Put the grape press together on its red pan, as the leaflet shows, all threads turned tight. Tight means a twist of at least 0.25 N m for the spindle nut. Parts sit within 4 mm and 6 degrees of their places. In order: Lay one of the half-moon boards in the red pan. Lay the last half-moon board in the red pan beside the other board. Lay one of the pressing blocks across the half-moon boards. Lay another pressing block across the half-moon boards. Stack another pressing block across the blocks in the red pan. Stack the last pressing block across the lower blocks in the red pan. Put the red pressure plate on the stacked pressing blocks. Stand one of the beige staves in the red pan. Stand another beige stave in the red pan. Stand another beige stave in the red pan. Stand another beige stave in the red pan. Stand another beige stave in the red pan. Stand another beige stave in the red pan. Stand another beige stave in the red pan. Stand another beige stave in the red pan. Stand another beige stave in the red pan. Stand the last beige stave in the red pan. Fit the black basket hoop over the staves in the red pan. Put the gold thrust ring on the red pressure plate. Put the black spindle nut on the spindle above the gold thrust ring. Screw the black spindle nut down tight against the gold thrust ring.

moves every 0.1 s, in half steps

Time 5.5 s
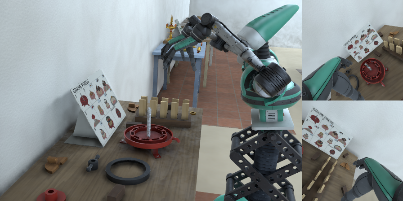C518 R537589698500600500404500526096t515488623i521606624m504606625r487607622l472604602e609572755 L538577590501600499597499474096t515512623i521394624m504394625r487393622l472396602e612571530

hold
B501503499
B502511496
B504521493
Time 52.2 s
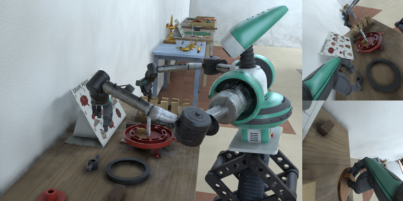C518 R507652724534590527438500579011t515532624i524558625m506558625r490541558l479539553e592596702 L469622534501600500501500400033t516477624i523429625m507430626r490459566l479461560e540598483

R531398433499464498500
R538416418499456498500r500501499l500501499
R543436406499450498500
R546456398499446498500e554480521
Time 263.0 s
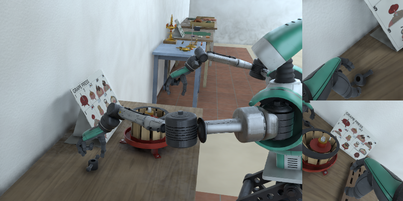C518 R540622647501600502402501520054t515512625i523581626m507582626r490540566l479539559e645591660 L454659548501600500598499481060t515491625i523415625m506416625r490460566l478461560e531598477

R567498586499438498500
R563498579499442498500
R556500571499448498500
R544506556500458500500
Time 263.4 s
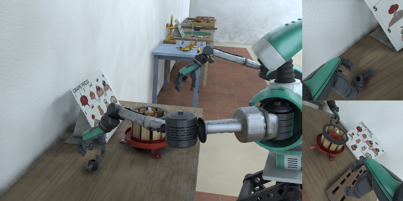C518 R555622665501600501403501474054t515512625i523581626m507582626r490540566l479539559e657592659 L454659548501600500598499481060t515491625i523415625m506416625r490460566l478461560e531598477

R532508542500470500500
R516506522499484498500
R505502507499494498500
hold
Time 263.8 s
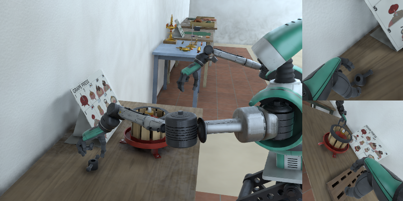C518 R558623669501600500407501464054t515512625i523581626m507582626r490540566l479539559e658592659 L454659548501600500598499481060t515491625i523415625m506416625r490460566l478461560e531598477

hold
hold
hold
L501514497498498501500
L501530496
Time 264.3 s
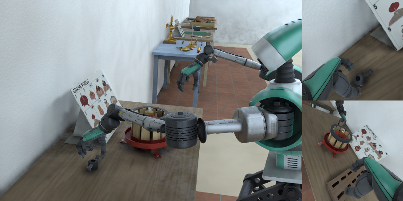C518 R558623669501600500407501464054t515512625i523581626m507582626r490540566l479539559e658592659 L454661548500600499598499482060t515491625i523415625m506416625r490460566l478461560e531599477

L501538496
L499536498
L502532499
L500522500
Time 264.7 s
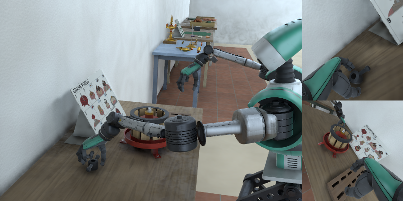C518 R558623669501600500407501464054t515512625i523581626m507582626r490540566l479539559e658592659 L454668547500600499598499482060t515491625i523415625m506416625r490460566l478461560e531602478

L500512500
hold
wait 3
Lt500497500i500503500m500503500
Lt500492500i500509500m500508500
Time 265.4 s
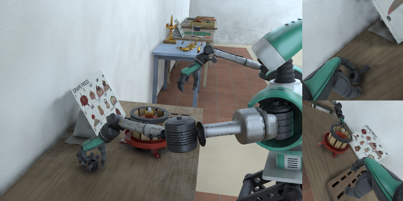C518 R558623669501600500407501464054t515512625i523581626m507582626r490540566l479539559e658592659 L454669548500600499598500482057t515489625i523417625m506417625r490460566l478461560e531603478

Lt500488500i500512500m500512500
Lt500489500i500512500m500512500
Lt500490500i500512500m500512500
Lt500490500i500504500m500505500
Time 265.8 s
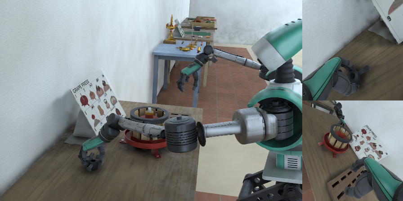C518 R558623669501600500407501464054t515512625i523581626m507582626r490540566l479539559e658592659 L454669547500600499598500482035t515479625i524429626m506430626r490460566l478461560e531603478

Lt500495499m500502499l500500499
Lt502481495i499508498m500507497r500500497l501499498
Lt503470489i498515495m499513494l501500497
Lt504468488i498517495m499515494r500500497l501499497
Lt504466487i498520494m499518493r500500497
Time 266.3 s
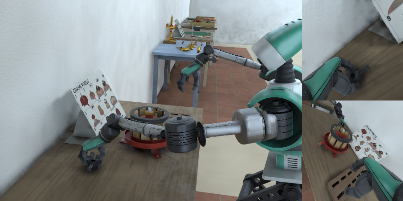C518 R558623669501600500407501464054t515512625i523581626m507582626r490540566l479539559e658592659 L454670547500600499598500482031t515476624i524429625m505431625r490460563l479461557e531603478

Lt504467488m500517494r500500497l501500498
Lr500500497l500500498
Lr500500497l500500498
hold
